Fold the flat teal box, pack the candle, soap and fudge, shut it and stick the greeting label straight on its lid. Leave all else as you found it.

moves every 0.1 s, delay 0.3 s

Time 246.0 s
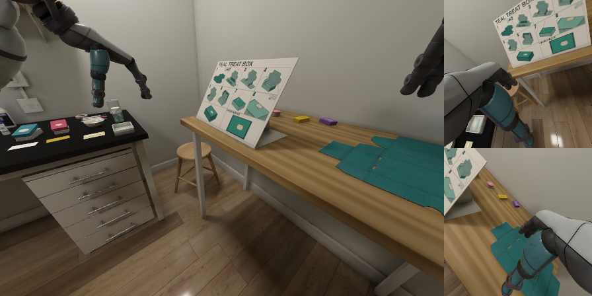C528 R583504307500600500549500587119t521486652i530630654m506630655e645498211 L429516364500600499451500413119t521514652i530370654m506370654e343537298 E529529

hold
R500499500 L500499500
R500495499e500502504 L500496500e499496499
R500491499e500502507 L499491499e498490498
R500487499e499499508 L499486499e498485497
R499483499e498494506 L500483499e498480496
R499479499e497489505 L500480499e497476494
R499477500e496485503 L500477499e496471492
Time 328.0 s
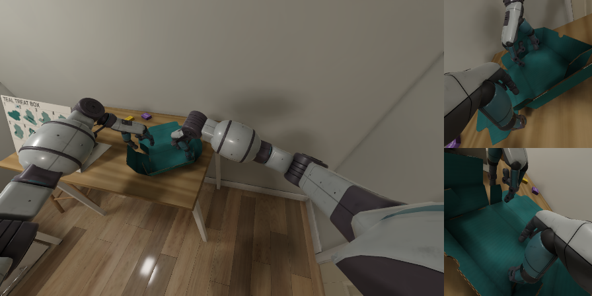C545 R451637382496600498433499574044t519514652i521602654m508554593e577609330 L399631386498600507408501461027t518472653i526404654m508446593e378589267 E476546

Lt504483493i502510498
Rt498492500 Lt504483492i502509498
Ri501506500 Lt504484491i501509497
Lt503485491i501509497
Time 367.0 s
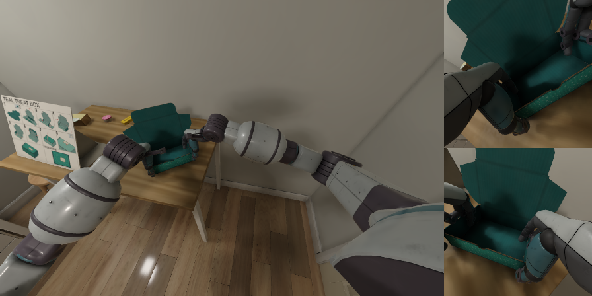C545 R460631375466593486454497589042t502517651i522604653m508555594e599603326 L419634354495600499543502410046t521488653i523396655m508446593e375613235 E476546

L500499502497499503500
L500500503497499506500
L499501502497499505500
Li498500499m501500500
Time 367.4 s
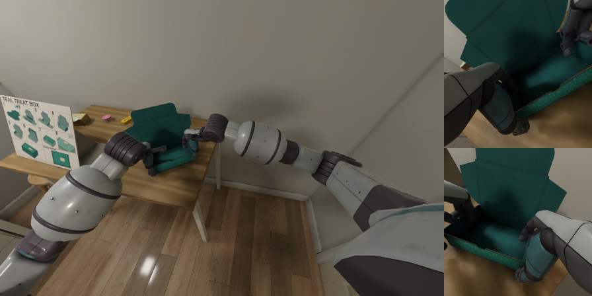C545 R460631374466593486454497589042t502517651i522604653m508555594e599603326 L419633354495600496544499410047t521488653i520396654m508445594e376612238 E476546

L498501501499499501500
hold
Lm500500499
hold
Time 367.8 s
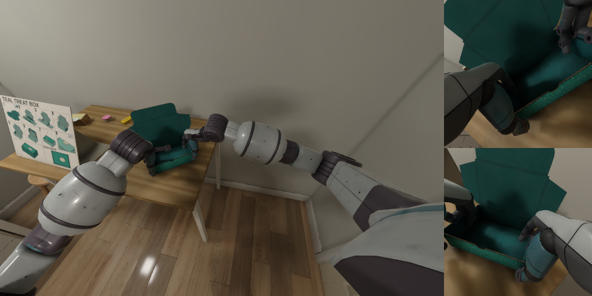C545 R460631374466593486454497589042t502517651i522604653m508555594e599603326 L420633354490599494544499410047t521488653i520396654m509445595e377612240 E476546

L497502501501499498500i499500500m500501498
L497503501502499497500
L497505501501499497500
L498507501
L498511501i499500500
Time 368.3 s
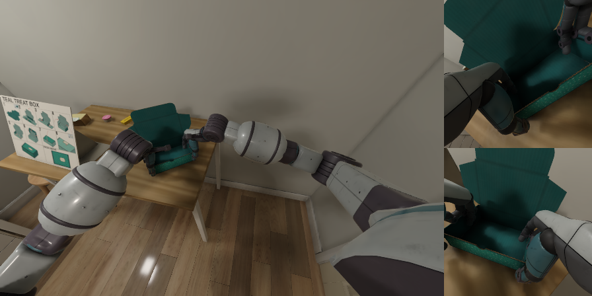C545 R460631374466593486454497589042t502517651i522604653m508555594e599603326 L419633354492600495544499410046t521488653i520397654m509446593e377612239 E476546

L498515501
L498520501i500499500m499500500
L498522501498500500500
L498522500m499499501
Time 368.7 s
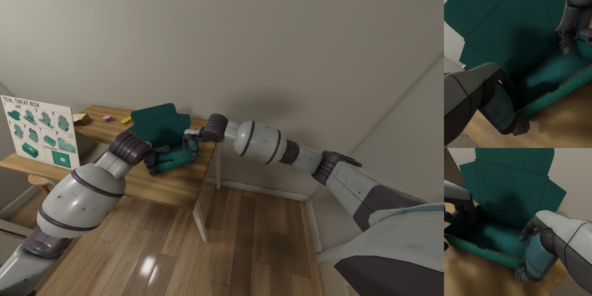C545 R460631375466593486454497589042t502517651i522604653m508556594e599603326 L419634355492600497544501410046t521488653i520397654m509446593e377613239 E476546

hold
Li500498500
Li499497500
Lm500500502
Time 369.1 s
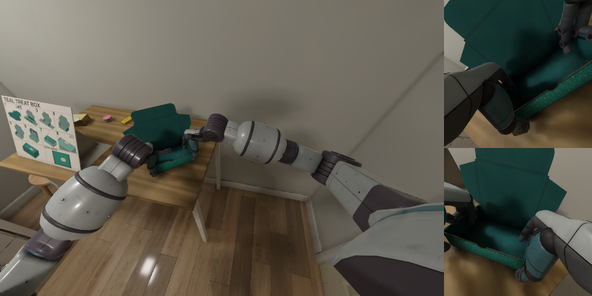C545 R460631375466593485454497589042t502517651i522604653m508556594e599603327 L419635355489599499544504410046t521488653i521398654m508446592e377613239 E476546

R499510500497500499500
R499504499499500500500 L498521501495500496500
R497495498
R496483497 Li500497500
R497472501500498498500e498485511 L499518500495500497500m500499503
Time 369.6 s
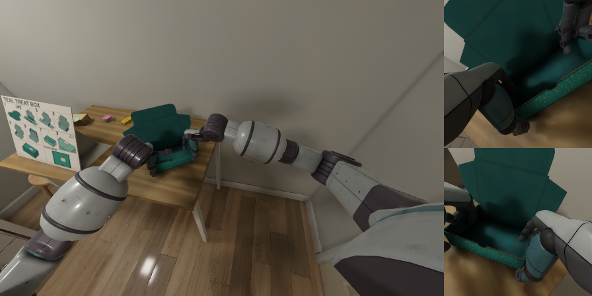C545 R460631374467593486454497589043t502517651i522604653m508556594e599603327 L419635355489599499544504411046t521488653i521397654m508446592e377613238 E476546

R503468505503494495500t501502500e500476516 L500512500496499498500
R510470511506489492500t502503500 L501507500497499498500
R517477516508484489500t502504500 L501503501498499499500m500499503e499498503
R521482519509481487500 L502496501i499500500
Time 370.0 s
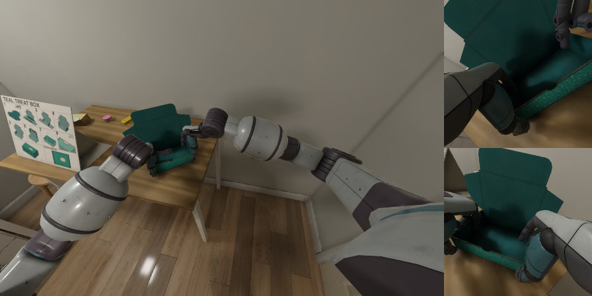C545 R460621373469594486451497587042t503517651i522604653m508556594e599598330 L419635355488599499545504411047t521488653i521395654m509446592e377613238 E476546

R523485519509480486500 L503486501m500499503
R522486517509482487500 L503474500499501499500i500501500m500500501
R519488514507485489500 L503464498500502499500i501501500m500501499
R512493509505490493500 L496464495500508498500i501501500m500501498
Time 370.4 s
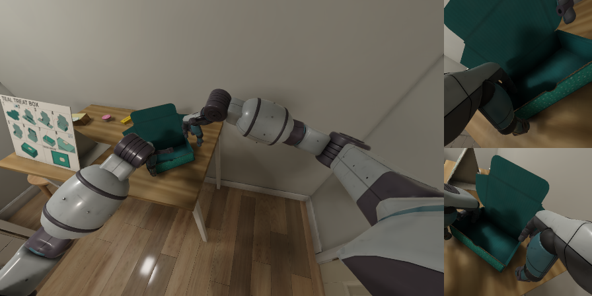C545 R469612379488599493431497573038t504521651i522604653m508556594e602586335 L420632354488599498546503411048t521488653i521395654m509445595e378612239 E476546

R506497505502495496500 L484471492499515496500
L474479489498521494500i500501500m500500499e468479471
L470482487498523493500
L473484488499522494500
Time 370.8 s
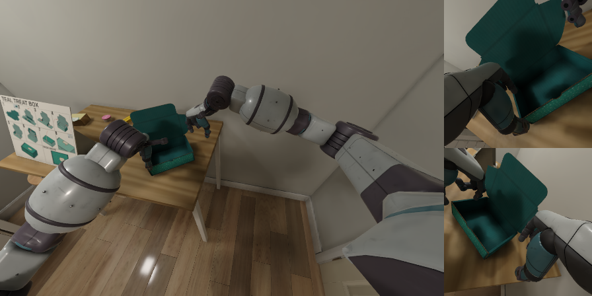C545 R475609384500600500421500561038t504521651i522604653m508556594e603580337 L417618352491600498533501406047t521488653i522396654m509446593e373607240 E476546

L478487490500518495500
L486491494500512496500
L492497497
hold
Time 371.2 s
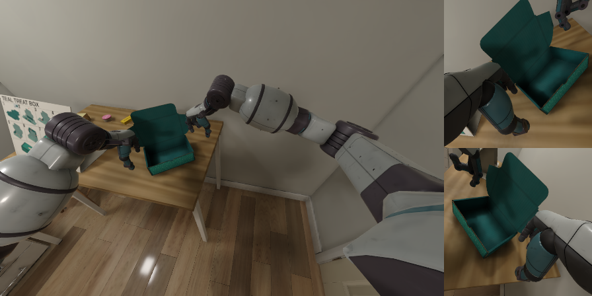C545 R476609384500600500421500561038t504521651i522604653m508556594e603580337 L409612349497600499508499400047t521488653i521396654m509446593e363599228 E476546

hold
hold
hold
hold
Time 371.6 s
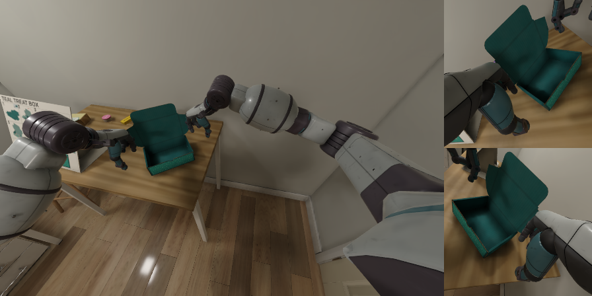C545 R475609384500600499421501561038t504521651i522604653m508556594e603580337 L407611348499600499503499400047t521488653i521396654m509446593e361598226 E476546

L501500499500501500500
L501500498
hold
hold
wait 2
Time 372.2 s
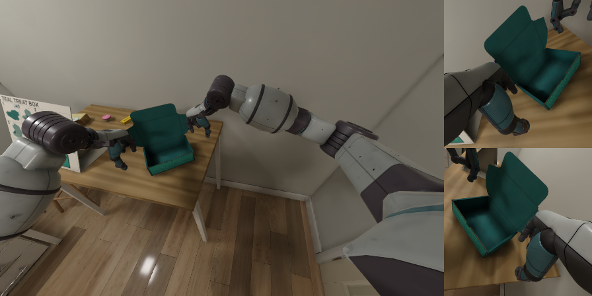C545 R475609384500600499421501561038t504521651i522604653m508556594e603580337 L407610347499600499502499400047t521488653i521396654m509446593e361598226 E476546

Lt500503501i501496501m500500505
Lt500511501i503487501m499496524
Lt500519500i506484501m497471550
Lt500519499i507480499m497442552
Lt500515498m499432533
Lm500453510
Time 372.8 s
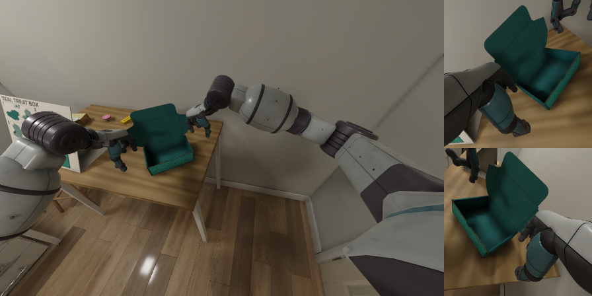C545 R475609384500600499421501561038t504521651i522604653m508556594e603580337 L407611347499600499502499400077t521503654i526381655m506431634e361598226 E476546

Lm500477500
hold
Lm500497500
Rt502497501i501504501m500500505
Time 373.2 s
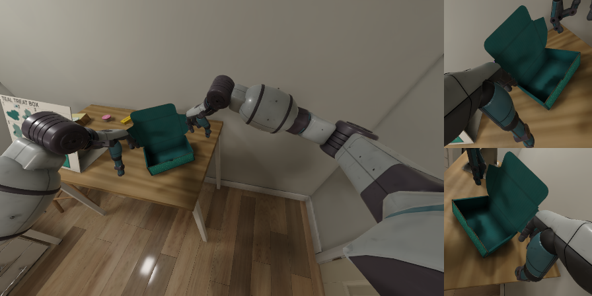C545 R475609384500600499421501561038t504521651i522604653m508556594e603580337 L407611347499600499502499400119t521514652i529372654m506371654e361598226 E476546

Rt506486503i503509502m499502524
Rt511476503i505519502m497527549
Rt511473500i506518500m497565551
Rt511479498i505511499m499568532
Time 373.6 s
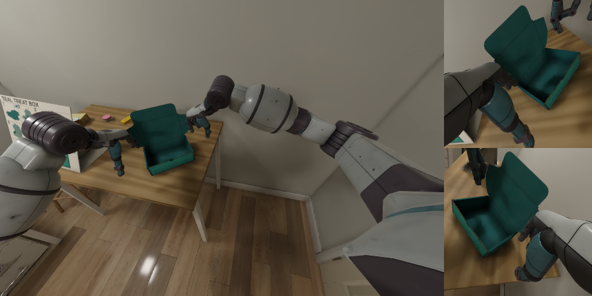C545 R475609384500600499421501561051t508512653i524611655m508556612e603580337 L407611347499600499502499400119t521514652i529372654m506369654e361598226 E476546

Ri503506498
Rm501518500
Rm500506499
hold
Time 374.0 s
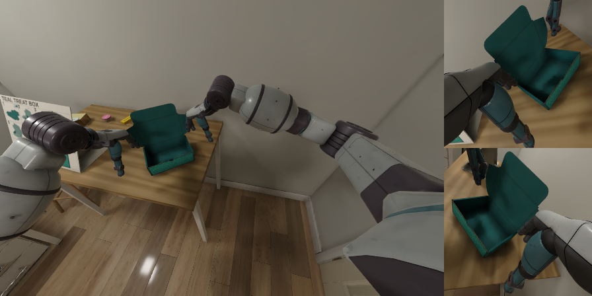C545 R475609384500600499421501561117t521488652i529626655m506624655e603580337 L407611347499600499502499400119t521514652i529372654m506369654e361598226 E476546

hold
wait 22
R506490498 L488495481500506500500
R512478495500499500500 L477489462500512500500
R518464492501498500500 L469484450500515500500
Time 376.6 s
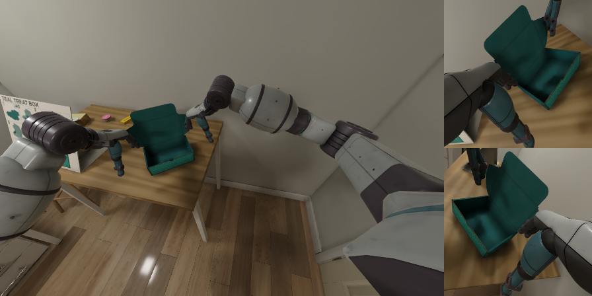C545 R475609384500600499421501561119t521486652i530629653m506630654e603580337 L407611347499600499502499400119t521514652i529372654m506369654e361598226 E476546

R520458489500497500500 L472486452500514500500
R524455491500497500500e520475499 L481491469500509500500
R524456492499497500500 L493497488499504499500
R525457492499497500500
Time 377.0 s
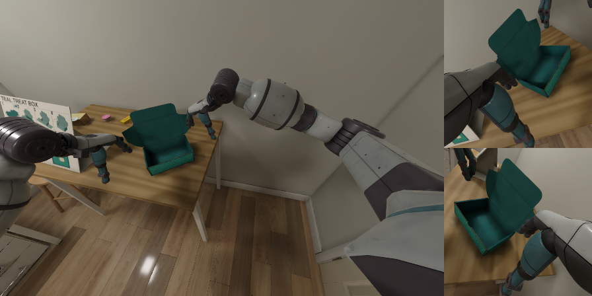C545 R481599382500600500420500560119t521486652i530630653m506630654e609575337 L398606333499600499487499401119t521514652i529372654m506369654e352590207 E476546

R524457492499497500500
R524455491500497499500
R523455490500497499500
R520461491499497499500
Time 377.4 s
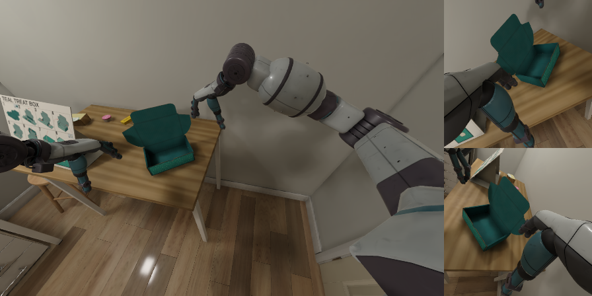C546 R491579377500600500417500556119t521486652i530630653m506630654e616566335 L395605328499600499481499402119t521514652i529372654m506369654e351588202 E476546

R516470494499498500500
R509484497
hold
R500500500 L499500500
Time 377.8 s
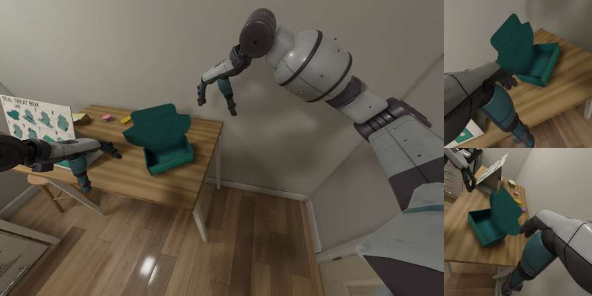C545 R499565374500600500415500553119t521486652i530630653m506630654e621559335 L395605328499600499481499402119t521514652i529372654m506369654e351588203 E476546

hold
hold
hold
hold
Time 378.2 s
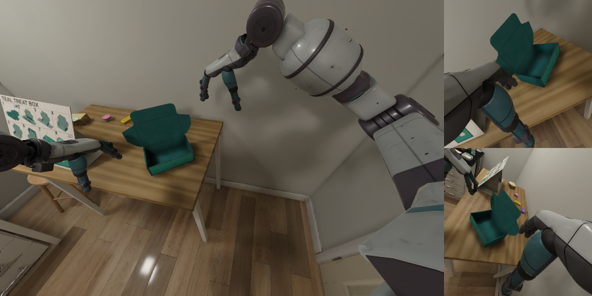C545 R500562374500600500415500553119t521486652i530630653m506630654e621558334 L395605328499600499481499402119t521514652i529372654m506369654e351588203 E476546

R500499500 L500499500
hold
hold
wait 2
B501501500
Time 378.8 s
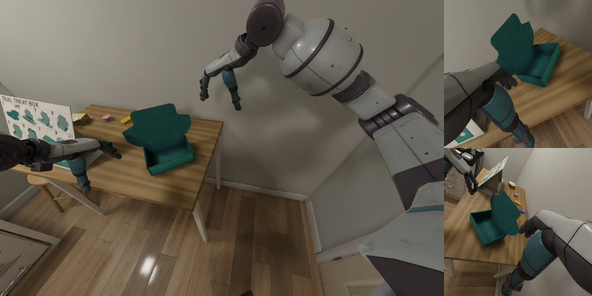C545 R500562374500600500415500553119t521486652i530630653m506630654e621558335 L395604328499600499481499402119t521514652i529372654m506369654e351588203 E476546

B503503501
B507508502
B512513504
B517518505
B521522507
B525526508
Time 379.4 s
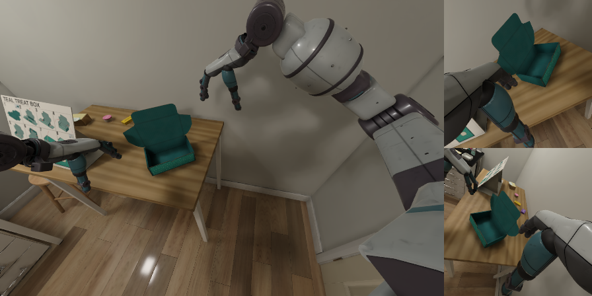C545 R500562374500600500415500553119t521486652i530630653m506630654e619558335 L394604328499600499481499402119t521514652i529372654m506369654e349588203 E476546

B529530509
B532533509
B534536510
B535538511
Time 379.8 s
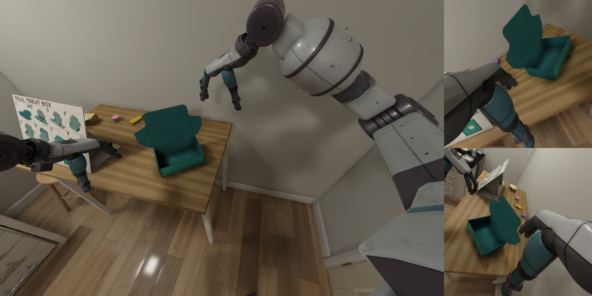C545 R500562374500600500415500553119t521486652i530630653m506630654e618558336 L395604328499600499481499402119t521514652i529372654m506369654e348588203 E476546

B537540511
B538541511
B539541512
B539541512
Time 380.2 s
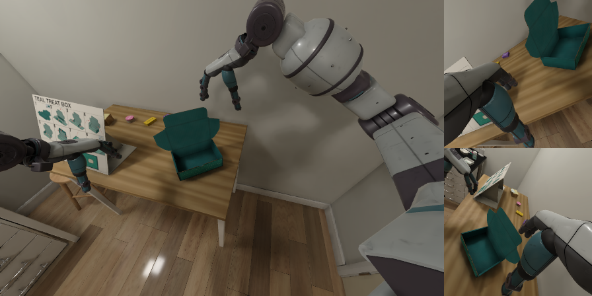C545 R500562374500600500415500553119t521486652i530630653m506630654e621558334 L395604328499600499481499402119t521514652i529372654m506369654e351588203 E476546

B538540512
B536539511
B534536511
B532534510
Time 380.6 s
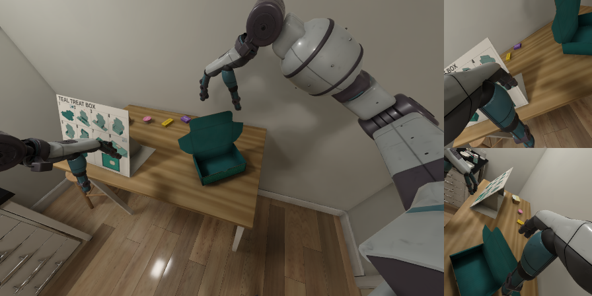C545 R500562374500600500415500553119t521486652i530630653m506630654e618558336 L395604328499600499481499402119t521514652i529372654m506369654e348588203 E476546

B530531509
B526528508
B522523507
B518519505
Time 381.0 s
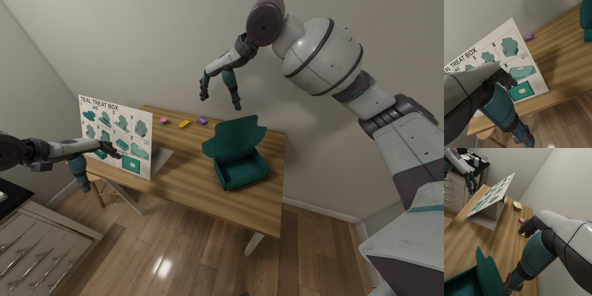C545 R500562374500600500415500553119t521486652i530630653m506630654e619558336 L395605328500600499481499402119t521514652i529372654m506369654e349588203 E476546

B514515504
B510510503
hold
hold
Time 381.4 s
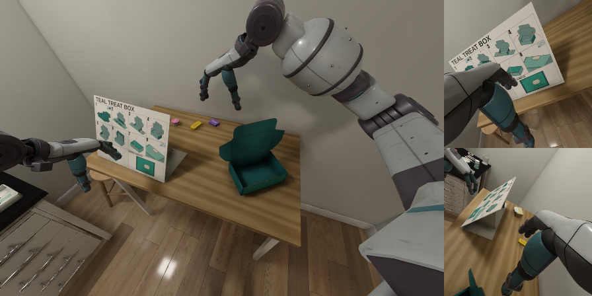C545 R500562374500600500415500553119t521486652i530630653m506630654e620558335 L395605328500600499481499402119t521514652i529372654m506369654e350588203 E476546

hold
hold
hold
hold
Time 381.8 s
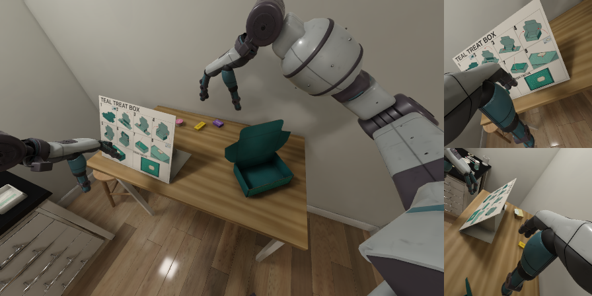C545 R500562374500600500415500553119t521486652i530630653m506630654e621558334 L395605328500600499481499402119t521514652i529372654m506369654e351588203 E476546

hold
hold
hold
hold
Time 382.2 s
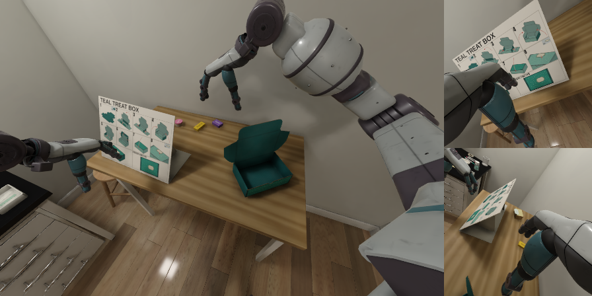C545 R500562374500600500415500553119t521486652i530630653m506630654e621558334 L395605328499600499481499402119t521514652i529372654m506369654e351588203 E476546

hold
hold
hold
hold
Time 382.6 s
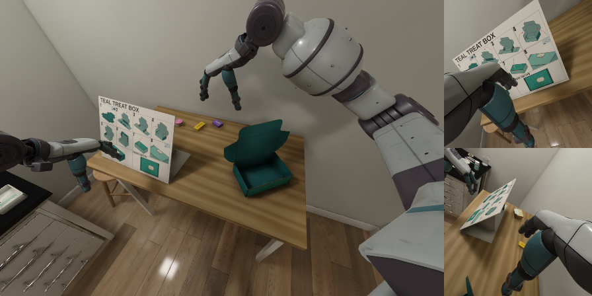C545 R500562374500600500415500553119t521486652i530630653m506630654e621558335 L395604328499600499481499402119t521514652i529372654m506369654e351588203 E476546

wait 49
Re504492499
Re508483498
Re511477497
Re510477497
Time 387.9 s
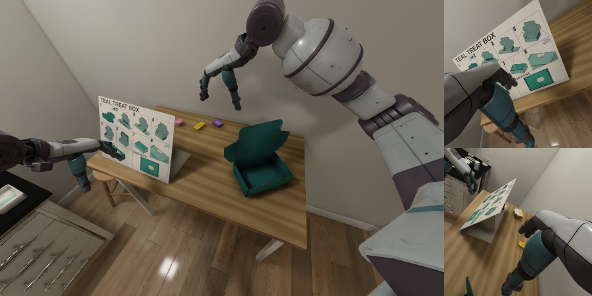C545 R500562374500600500415500553119t521486652i530630653m506630654e621557334 L395604328499600499481499402119t521514652i529372654m506369654e351588203 E476546

Re509477497
Re508478497
R500500500e509478496
Re508479496
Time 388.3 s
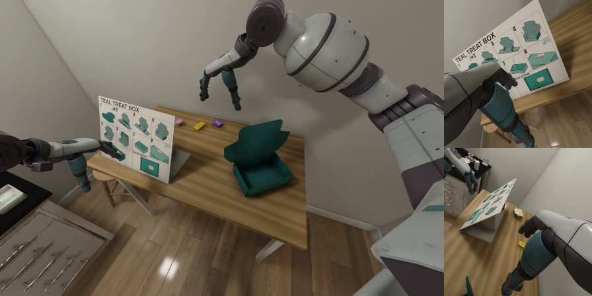C545 R500562374500600500415500553119t521486652i530630653m506630654e625548333 L395604328499600499481499402119t521514652i529372654m506369654e351588203 E476546

Re507480496
Re504481497
Re504481497
Re505480496
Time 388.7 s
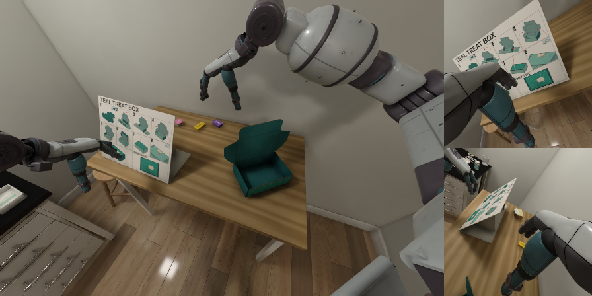C545 R500562374500600500415500553119t521486652i530630653m506630654e628540332 L395604328499600499481499402119t521514652i529372654m506369654e351588203 E476546

R500500500500500500500e505480496
Re502480497
Re503484497
Re504482496
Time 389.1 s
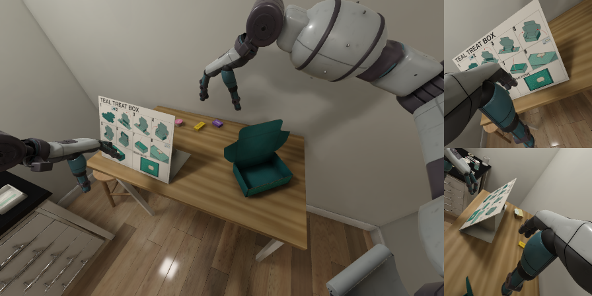C545 R500562374500600500415500553119t521486652i530630653m506630654e630532331 L395605328499600499481499402119t521514652i529372654m506369654e351588203 E476546

Re502483497
Re502482497
Re501482496 Le500498499
R500499500e500480496
